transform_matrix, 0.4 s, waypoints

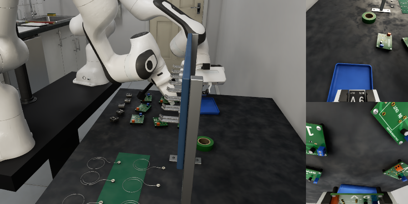R 573 -65 869, 34 24 -91, -51 86 3, 64. L 708 21 878, 20 -70 -68, -97 -26 -1, 25. Camera 720 -968 1274, -20 88 -42, 97 23 1
right matrix: -0.785 -0.515 0.344 0.573 -0.458 0.857 0.238 -0.065 -0.417 0.029 -0.908 0.869; gripper: 0.064
left matrix: 0.167 -0.966 0.196 0.708 -0.663 -0.257 -0.703 0.021 0.729 -0.012 -0.684 0.878; gripper: 0.025

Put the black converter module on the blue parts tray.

right matrix: -0.913 -0.146 0.382 0.570 -0.131 0.989 0.064 -0.060 -0.387 0.009 -0.922 0.854; gripper: 0.048
left matrix: 0.207 -0.950 0.232 0.721 -0.638 -0.311 -0.704 0.026 0.742 -0.003 -0.671 0.870; gripper: 0.000
